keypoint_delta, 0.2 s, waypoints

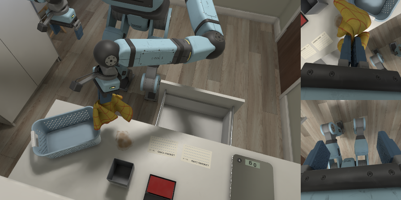R -326 582 673, 0 100 0, -96 0 26, 94. L -137 582 352, -17 95 -27, -52 15 84, 5. Camera 1659, 3 86 51, 100 -3 0

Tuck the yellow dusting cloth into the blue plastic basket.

R500500500500500500500500500 L449502488501500496494501504
